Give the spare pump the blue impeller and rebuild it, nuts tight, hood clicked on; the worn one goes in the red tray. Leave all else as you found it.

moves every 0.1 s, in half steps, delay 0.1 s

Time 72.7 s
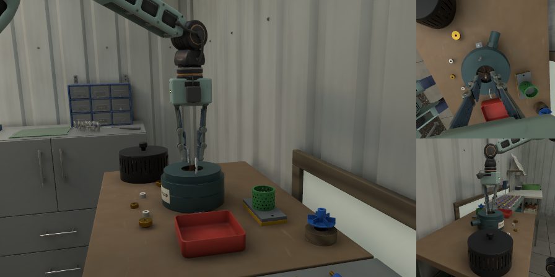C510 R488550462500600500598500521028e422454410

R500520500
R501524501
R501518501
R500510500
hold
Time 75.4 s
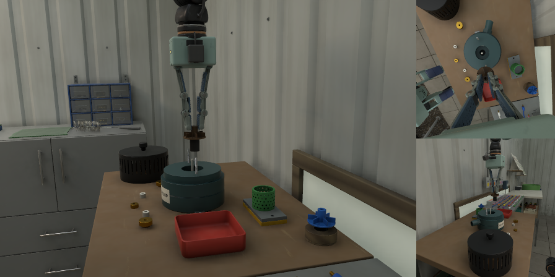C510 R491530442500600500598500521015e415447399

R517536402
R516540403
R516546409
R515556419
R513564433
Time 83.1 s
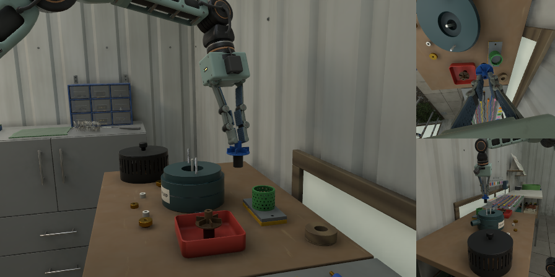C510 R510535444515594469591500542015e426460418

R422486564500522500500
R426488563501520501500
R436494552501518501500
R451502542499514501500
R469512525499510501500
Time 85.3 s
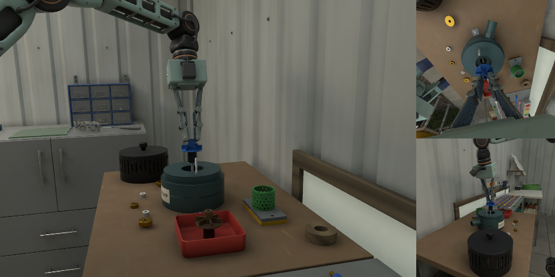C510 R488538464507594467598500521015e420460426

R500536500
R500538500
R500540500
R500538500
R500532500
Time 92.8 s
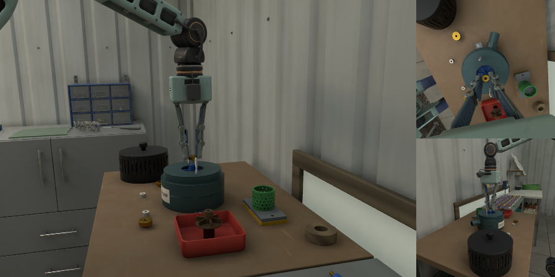C510 R488549463500600500598500521019e421454412

R500510500
R500510500
R500510500
R500506500
R500502500
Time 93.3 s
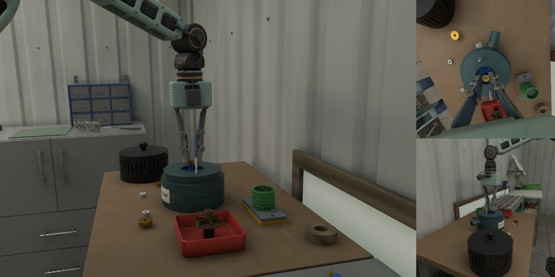C510 R488552463500600500598500521019e421454412

hold
hold
R500502500500500500516
hold
hold
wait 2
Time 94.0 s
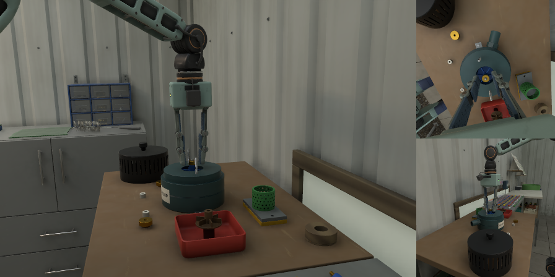C510 R488552463500600500598500521035e421454412

hold
R500488500
R500468500
R510454495
R529454486
R551470474
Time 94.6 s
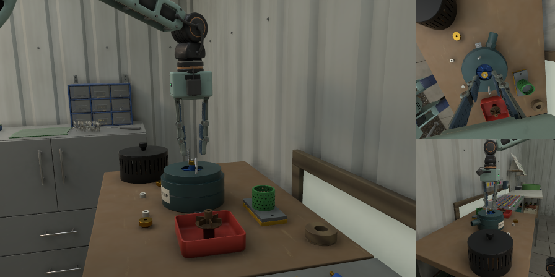C510 R491543461500600500598500521035e421453411

R573490461
R589506454500502500540
R594516451500502500540
R593522452500500500540
R589528454500500500535
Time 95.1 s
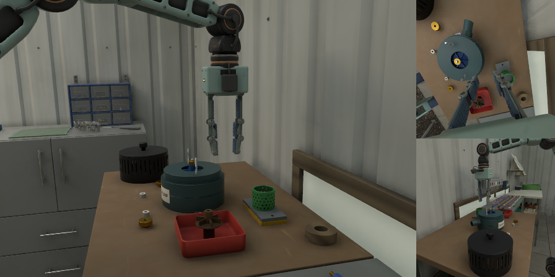C510 R513545449499600500598501521052e435466410

R582538458
R571548464
R551552474
R529550486
R513536495
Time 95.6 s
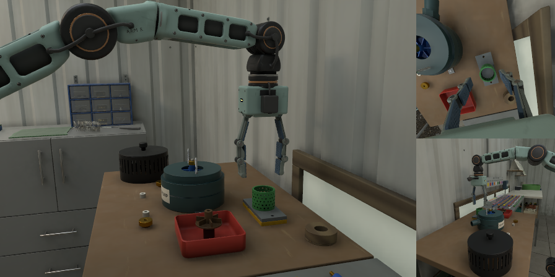C510 R529557441499600500598501520076e447484409

R504516498
hold
R500500500
hold
R500510500
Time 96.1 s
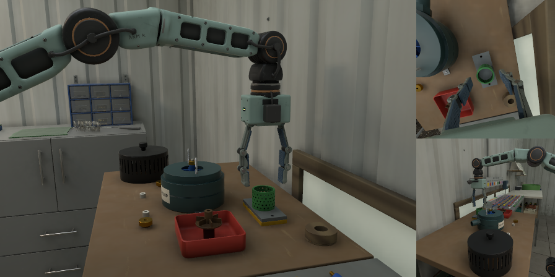C510 R529559440500600500598500520076e448484409

R500530500500498500500
R499548499
R500556500500498500500
R500550500
R500542500501498499500
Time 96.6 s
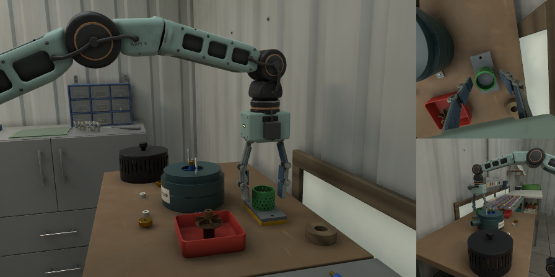C510 R529571440500600500598500522076e449486409

R500530500
R500522500
R499514501
hold
hold
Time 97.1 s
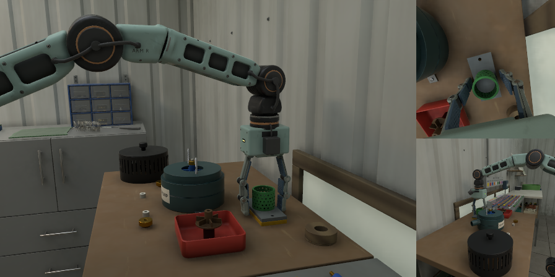C510 R529576440500600500597500522076e449487409

R500500500500500500473
R500500500
hold
hold
hold
hold
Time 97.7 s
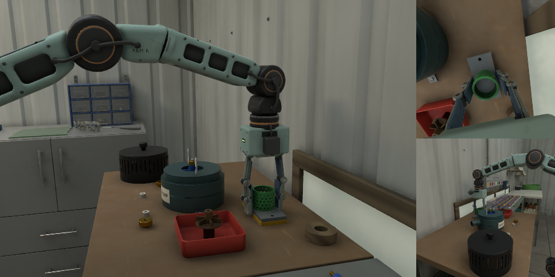C510 R529576440500600500597500522058e449487409

hold
hold
R500478500
R499454501
R490426505
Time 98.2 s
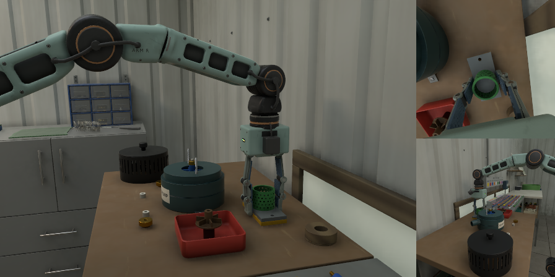C510 R529573440500600500597500522058e448485409

R479412511
R464410519
R452418526499502501500
R438432532
R427442539
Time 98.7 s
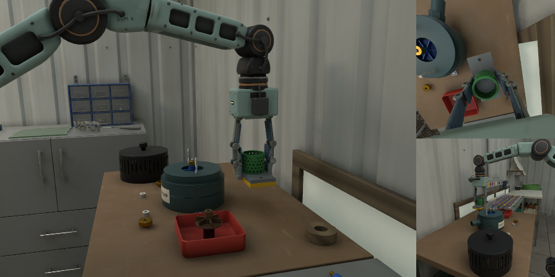C510 R521552445500600500598500522058e439470409

R418454542
R414462543
R413470545
R418474542
R429484536
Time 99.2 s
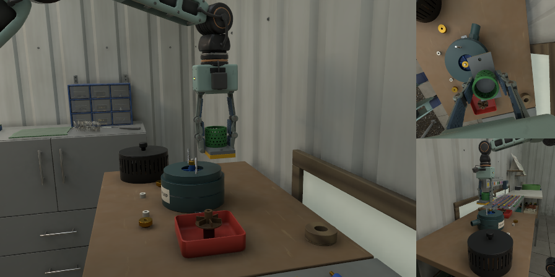C510 R498541457500600500598500522058e424455410

R446498529
R467514518
R485522508
R496516502500502500500
hold
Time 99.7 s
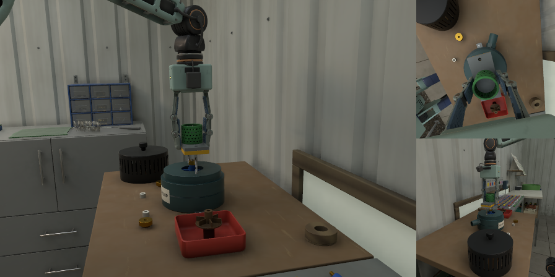C510 R488543462500600500598500521058e420453411

hold
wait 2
R500500500
R499502501
R499506501
R500510500
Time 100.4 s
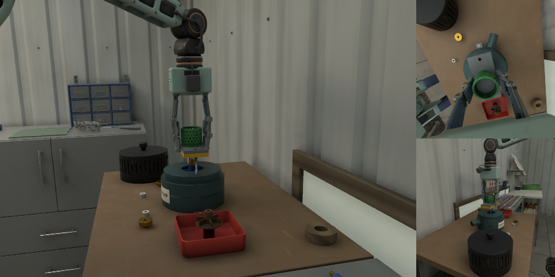C510 R488544463500600500598500521058e420453411

R500510500
R500510500
R500510500
R500512500
R500510500
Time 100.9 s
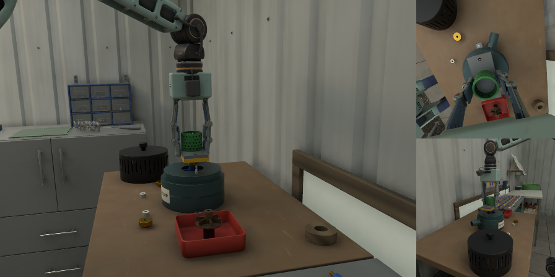C510 R488547463500600500598500521058e420453411

R500510500
R500510500
R500512500
R500510500
R500510500
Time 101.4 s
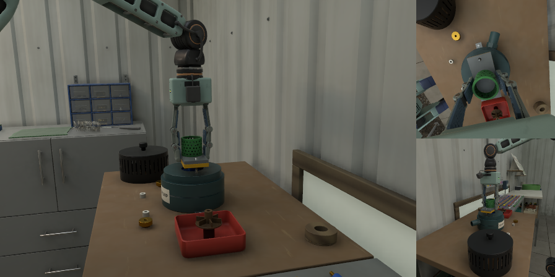C510 R488550463500600500598500521058e421454412

R500510500
R500510500
R500510500
R500510500
R500510500
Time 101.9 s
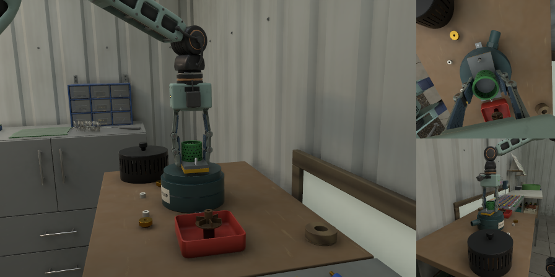C510 R488553463500600500598500521058e422454412

R500506500
hold
R500502500
hold
R500502500500500500518
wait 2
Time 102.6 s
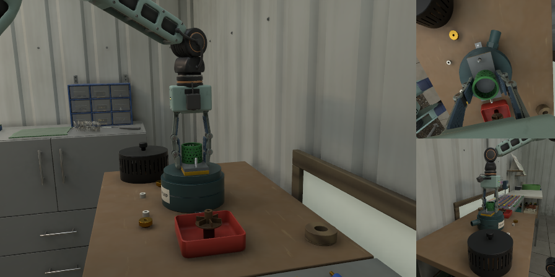C510 R488554463500600500598500521063e422455412

hold
hold
R500488500
R500466500
R500438500
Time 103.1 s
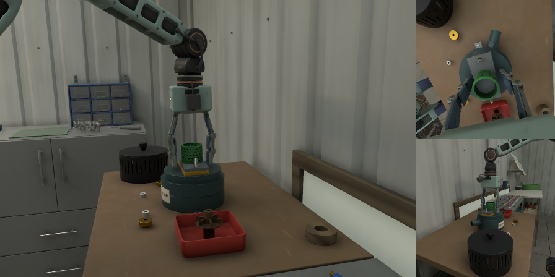C510 R488553463500600500598500521076e421454412

R500418500
R494420495
R482438484
R465466468
R447494451499500501460
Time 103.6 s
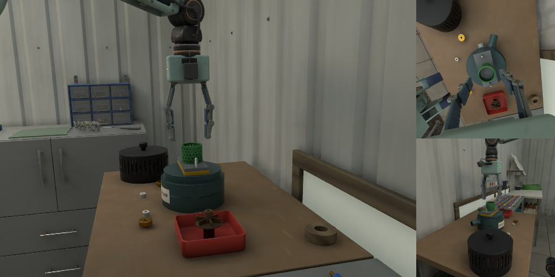C510 R485534460501600500598499521076e414448407

R435516441499500501460
R429528438500500500460
R434538442500500500461
R443548450
R459564462
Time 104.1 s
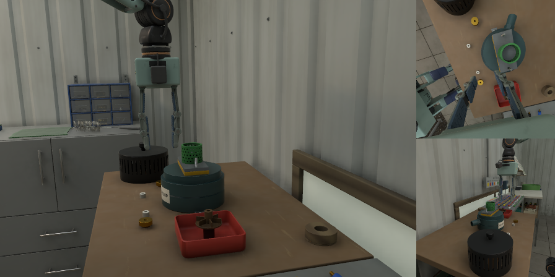C510 R468541445501600500598499521036e398439399

R471582473
R482594484
R490596491
R496582496
R499562499
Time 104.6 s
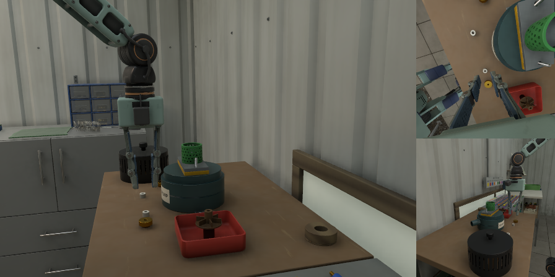C510 R462564440500600500598500521030e404442400

R500538500
hold
hold
R500498500
hold
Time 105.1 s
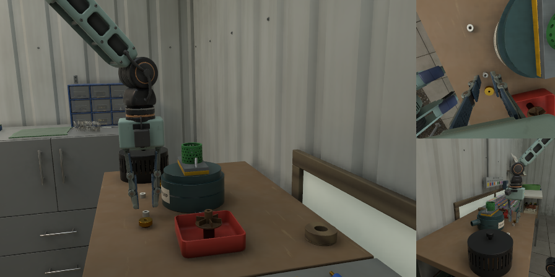C510 R462571440500600500598500521030e407443401

R500502500
R500510500
R500518500
R500518500
R500516500
R500514500
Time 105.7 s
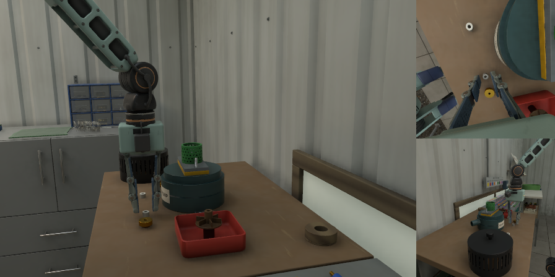C510 R462574440500600500598500521030e409444402

R500512500
hold
hold
R500500500500500500480
hold
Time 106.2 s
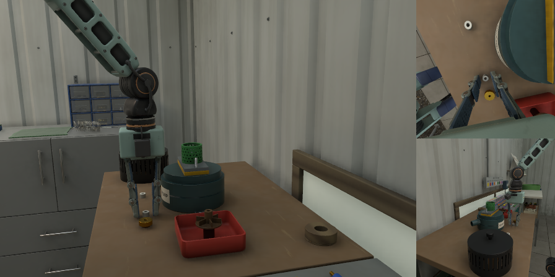C510 R462576440500600500598500521030e410445403

hold
hold
hold
hold
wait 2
R500480500
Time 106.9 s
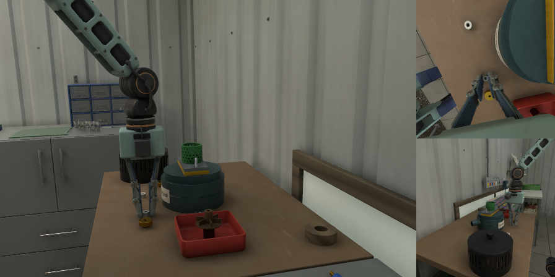C510 R462576440500600500598500521015e410445403

R501458501
R509432502
R519418506
R530414511
R545418516
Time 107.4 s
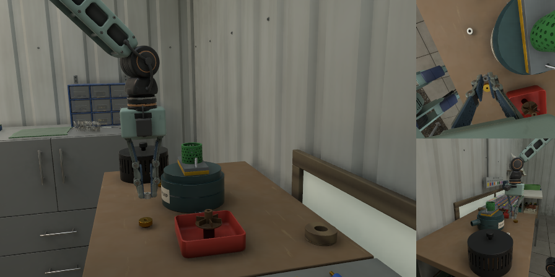C510 R464560441500600500598500521015e403441400

R559430521
R569438525
R573450527
R572458525
R562476521
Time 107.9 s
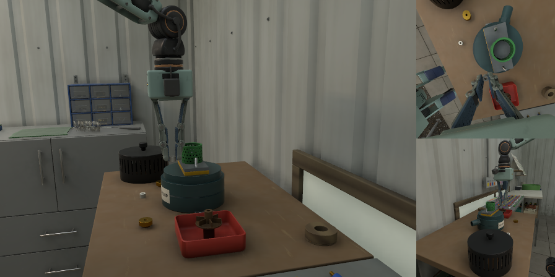C510 R481543447500600500598500521015e412446403

R552490518
R532508513
R514520505
R504516501
hold
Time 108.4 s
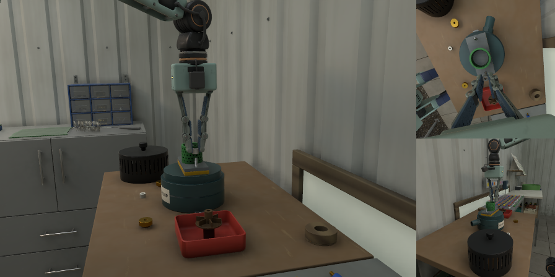C510 R491543450500600500598500521015e419450405

hold
hold
R500502500
hold
R500506500
R501510501
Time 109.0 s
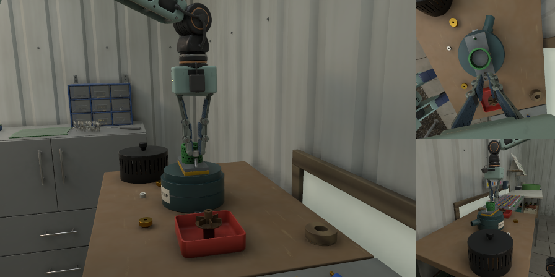C510 R491543450500600500598500521015e419450405

R501512501
R500512500
R499510499
R500510500
R500512500
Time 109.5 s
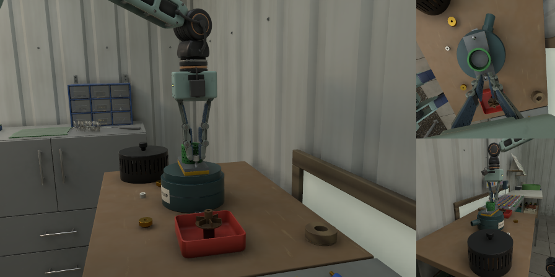C510 R491546450500600500598500521015e419451405

R500512500
R500510500e499502507
R500512500
R500512500
hold
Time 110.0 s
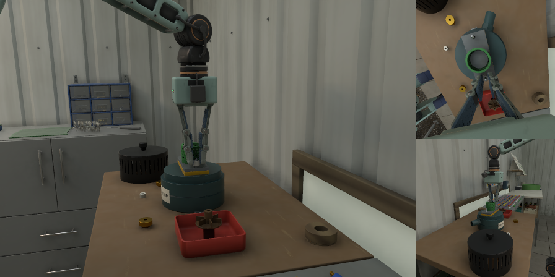C510 R491550450500600500598500521015e420451406

R500502500
hold
hold
R500502500500500500515
hold
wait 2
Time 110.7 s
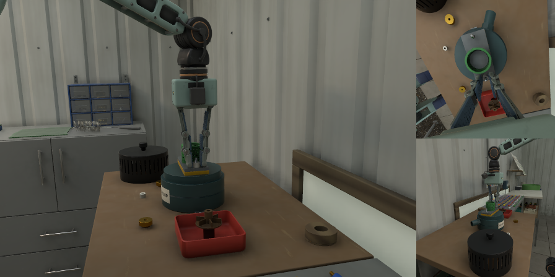C510 R491550450500600500598500521030e420451406

R500490500
R500472500
R497448503
R492428506
R478428512
